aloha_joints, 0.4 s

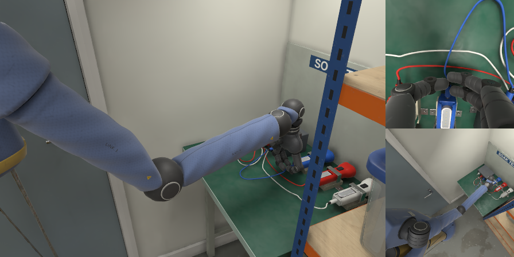R joints 29 12 24 69 -13 -97 -69, 856 -590 32, 6 -3 -100, 56 83 1, 0, tips 0 -13 159, 15 4 161, -15 10 161. Torso joints 918. Base. Camera -77 -792 748, 71 49 -50, 54 -84 -5
[0.512, 0.216, 0.410, 1.200, -0.233, -1.687, -1.202, 0.00, 0.000, -0.013, 0.159, 0.015, 0.004, 0.161, -0.015, 0.010, 0.161, 0.918, 0.000, 0.000, 0.000]

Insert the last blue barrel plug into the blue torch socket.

[0.529, 0.226, 0.406, 1.168, -0.233, -1.674, -1.202, 0.00, 0.000, 0.008, 0.144, 0.015, -0.013, 0.148, -0.015, -0.008, 0.149, 0.918, 0.000, 0.000, 0.000]
